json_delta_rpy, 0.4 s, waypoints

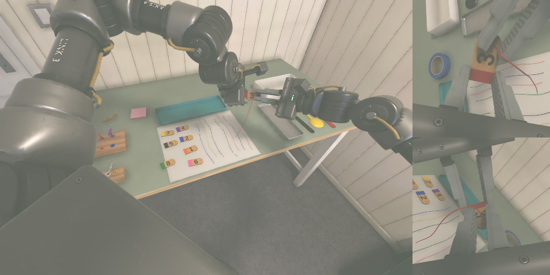R 608 159 264, 7 97 -24, 67 13 73, 13. L 605 205 247, 70 -12 -71, -69 -39 -61, 29. Camera 116 43 587, 56 36 -74, 54 -84 0

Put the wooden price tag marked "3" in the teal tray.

{"right": {"position": {"x": 1.5, "y": -18.9, "z": 2.8}}, "left": {"grip": 0.00}}
